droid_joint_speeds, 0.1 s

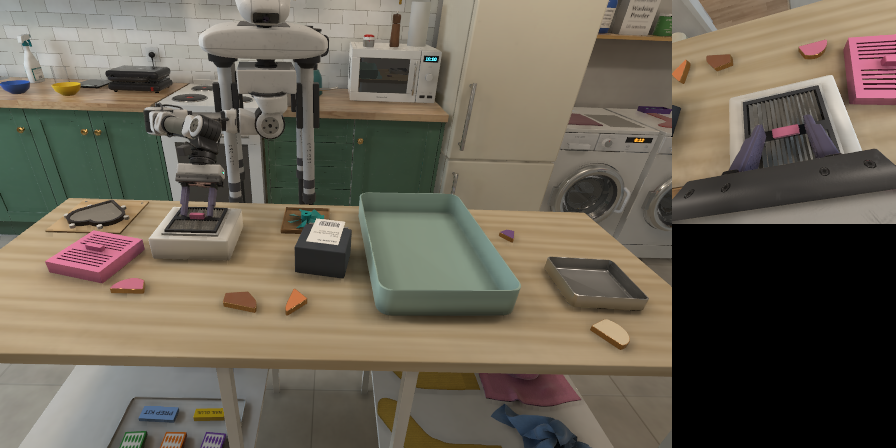R joints 87 92 -79 124 -113 71 -130, 739 -197 90, 64 -12 -76, -17 -99 1, 54. Torso joints 552. Base. Camera 1659 -14 567, -85 16 -50, 17 98 3

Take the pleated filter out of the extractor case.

[0.00, 0.00, 0.00, 0.00, 0.00, 0.00, 0.00, 0.55, 0.000, 0.000, 0.000, 0.00]
